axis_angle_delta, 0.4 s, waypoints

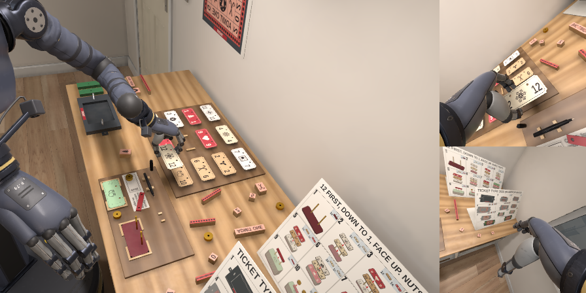R 572 -214 407, 0 0 -100, 100 0 0, 96, tips 15 -12 123, 21 106 124, 4 106 125, -13 107 122, -28 104 102. L 449 337 126, 2 3 -100, -67 -74 -3, 48, tips 15 -15 124, 24 -77 125, 7 -77 125, -10 -42 56, -22 -42 51. Base. Camera 880 -425 882, -24 73 -64, 92 39 10

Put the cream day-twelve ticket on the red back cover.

left position: 3.1 -16.2 -0.1; rotation: -1.00 0.03 0.06 0.4; gripper: 3.3; thumb: 0.0 -1.2 -0.2; index: -0.1 0.6 0.0; middle: 0.0 0.5 -0.1; ring: 0.0 0.1 0.1; little: 0.1 0.0 0.0
base: 0.0 0.0 0.0
